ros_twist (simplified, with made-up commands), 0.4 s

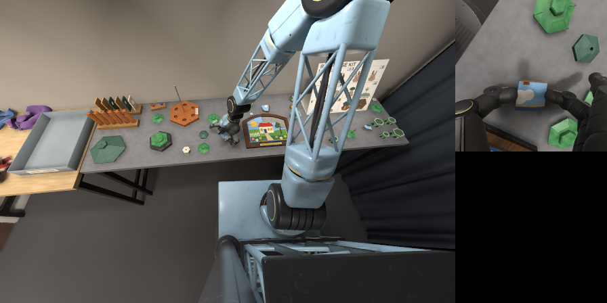R 494 198 35, 3 22 -98, 77 62 16, 43, tips 0 -34 158, 30 106 171, 0 32 160, -30 104 172. Base. Head -2 63. Camera 3 201 803, 45 -1 -89, -3 -100 0

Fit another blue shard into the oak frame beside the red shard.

twist: {linear: {x: -0.001, y: 0.000, z: 0.002}, angular: {x: 0.00, y: 0.00, z: 0.00}}
gripper: {position: 0.027}
thumb: {thumb_x: 0.000, thumb_y: 0.000, thumb_z: 0.000}
index: {index_x: 0.000, index_y: -0.010, index_z: 0.005}
middle: {middle_x: 0.000, middle_y: 0.000, middle_z: 0.000}
ring: {ring_x: 0.000, ring_y: -0.003, ring_z: 0.002}
cmd_vel: {linear: {x: 0.000, y: 0.000}, angular: {z: 0.000}}
head: {pan: 0.00, tilt: 0.00}
